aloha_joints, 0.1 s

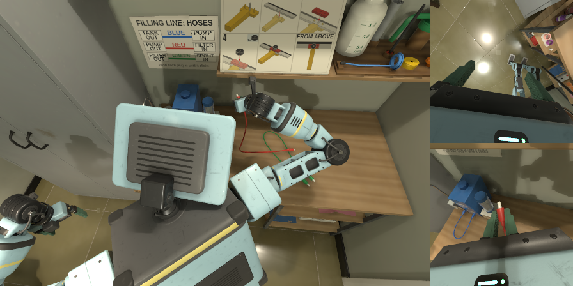R joints 125 103 -67 137 -103 76 -136, 402 -453 338, 78 -12 -62, -15 -99 0, 15. L joints 119 83 -71 131 -73 108 -129, 328 371 237, 0 0 -100, 0 -100 0, 110. Torso joints 433. Base. Camera -120 -61 1030, 48 -23 -85, -52 -85 -6
[2.075, 1.448, -1.236, 2.293, -1.272, 1.878, -2.248, 1.00, 2.178, 1.791, -1.176, 2.394, -1.791, 1.334, -2.369, 0.13, 0.433, 0.000, 0.000, 0.000]

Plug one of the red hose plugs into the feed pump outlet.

[2.073, 1.451, -1.237, 2.292, -1.273, 1.877, -2.252, 1.00, 2.178, 1.788, -1.174, 2.396, -1.791, 1.338, -2.366, 0.00, 0.433, 0.000, 0.001, -0.003]
